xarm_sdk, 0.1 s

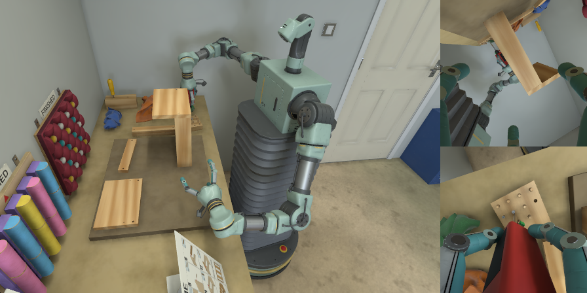R 335 -468 163, -7 -1 -100, 82 57 -6, 38, tips 0 -23 146, 26 15 146, -24 13 146. L 446 144 171, 4 -100 -3, 100 4 1, 128, tips 0 72 146, 62 -36 147, -62 -37 147. Base. Camera 653 827 900, -30 -72 -63, -94 33 6
right.set_servo_cartesian([335.0, -467.8, 162.9, -176.4, -2.1, 124.7])
right.set_gripper_position(228)
right.move_thumb(0.0, -23.0, 145.7)
right.move_index(26.3, 15.2, 146.0)
right.move_middle(-24.4, 13.0, 145.5)
left.set_servo_cartesian([445.7, 143.7, 171.5, 163.8, 88.0, 75.9])
left.set_gripper_position(766)
left.move_thumb(0.0, 72.2, 146.5)
left.move_index(61.7, -36.3, 146.9)
left.move_middle(-62.2, -36.6, 146.7)
base.move(0.0, 0.0, 0.0)

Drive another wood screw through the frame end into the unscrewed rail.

right.set_servo_cartesian([334.4, -467.9, 164.7, -176.5, -2.0, 124.7])
right.set_gripper_position(140)
right.move_thumb(0.0, 13.9, 121.7)
right.move_index(-18.6, -10.7, 109.9)
right.move_middle(18.8, -10.6, 110.6)
left.set_servo_cartesian([445.6, 144.0, 171.5, 163.1, 88.0, 75.2])
left.set_gripper_position(770)
left.move_index(62.4, -37.3, 146.6)
left.move_middle(-62.2, -36.7, 146.3)
base.move(-0.1, -0.1, 0.0)
